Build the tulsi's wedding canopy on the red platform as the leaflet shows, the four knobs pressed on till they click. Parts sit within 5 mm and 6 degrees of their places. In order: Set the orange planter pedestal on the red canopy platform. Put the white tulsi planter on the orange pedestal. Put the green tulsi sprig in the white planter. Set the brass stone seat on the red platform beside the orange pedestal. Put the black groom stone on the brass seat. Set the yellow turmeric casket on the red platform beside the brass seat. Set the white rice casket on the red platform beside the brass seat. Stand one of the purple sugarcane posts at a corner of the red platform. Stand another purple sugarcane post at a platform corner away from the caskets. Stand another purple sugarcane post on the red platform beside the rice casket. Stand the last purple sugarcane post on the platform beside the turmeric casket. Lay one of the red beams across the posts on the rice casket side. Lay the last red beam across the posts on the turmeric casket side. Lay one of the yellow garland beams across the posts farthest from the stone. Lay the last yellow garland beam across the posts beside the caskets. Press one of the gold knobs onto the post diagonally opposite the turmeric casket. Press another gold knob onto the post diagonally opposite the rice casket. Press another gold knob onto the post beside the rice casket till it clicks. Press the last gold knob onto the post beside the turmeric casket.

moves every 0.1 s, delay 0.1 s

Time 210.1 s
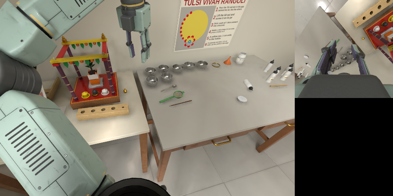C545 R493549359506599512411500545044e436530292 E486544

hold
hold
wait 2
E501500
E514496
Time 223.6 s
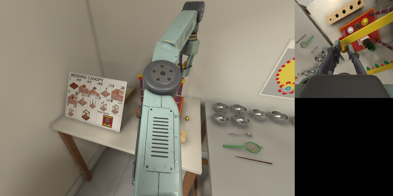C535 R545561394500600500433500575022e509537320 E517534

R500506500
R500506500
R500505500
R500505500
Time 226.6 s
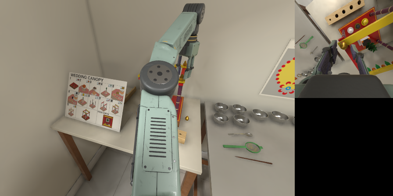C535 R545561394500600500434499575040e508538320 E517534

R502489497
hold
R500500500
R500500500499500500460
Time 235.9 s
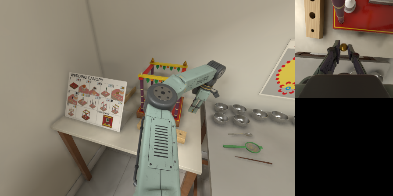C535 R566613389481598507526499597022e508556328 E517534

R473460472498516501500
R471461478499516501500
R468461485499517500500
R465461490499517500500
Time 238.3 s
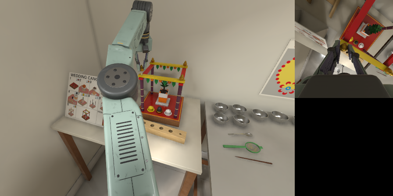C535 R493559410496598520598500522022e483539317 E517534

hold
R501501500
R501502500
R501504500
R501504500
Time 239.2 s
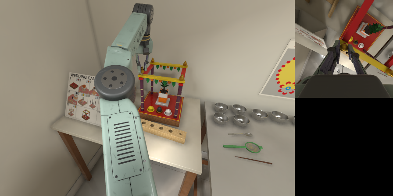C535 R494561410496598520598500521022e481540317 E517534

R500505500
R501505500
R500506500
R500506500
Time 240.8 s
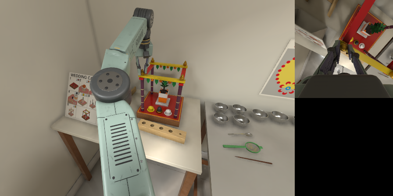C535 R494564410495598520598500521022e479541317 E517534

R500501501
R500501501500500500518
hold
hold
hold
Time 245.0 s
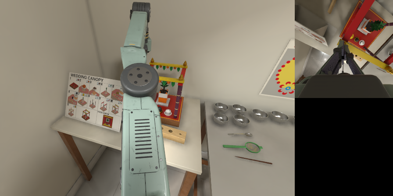C535 R493560409497599513598500521000e496539320 E517534

R500486495506500501540
R501483488506500501540
R500481481505500501540
R501479470505500501540e458491478
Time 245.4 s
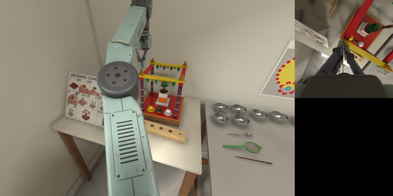C535 R493555407495598521598500521005e482536316 E517534

R501479462505500500540
R501482456504500500540
R501485453503500500540
R502489458502500500540
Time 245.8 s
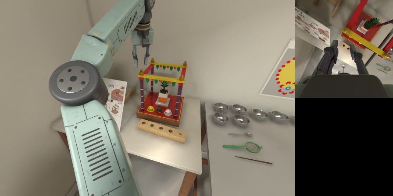C535 R493546393494596528598500522039e464533305 E517534

R501493466501500500532
R501496478
R501499487
R500500495
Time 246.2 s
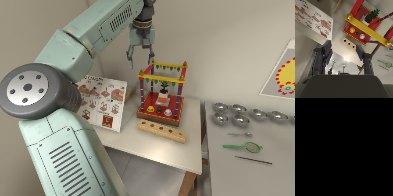C535 R494543378493595532598500522075e454530295 E517534

R500500499
R500500500
hold
hold
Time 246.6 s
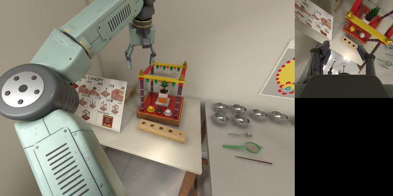C535 R494542377494595531598500522080e453530294 E517534

hold
hold
hold
hold
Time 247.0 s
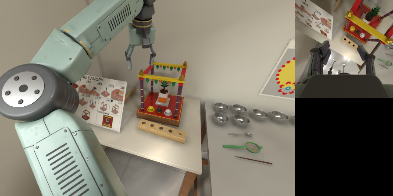C535 R494542377494595530598500522080e453530295 E517534

hold
hold
hold
hold
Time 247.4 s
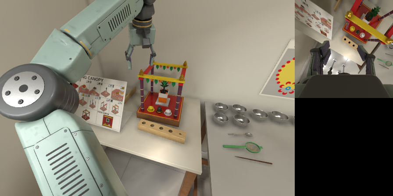C535 R494543377494595530598500522080e453530295 E517534

done
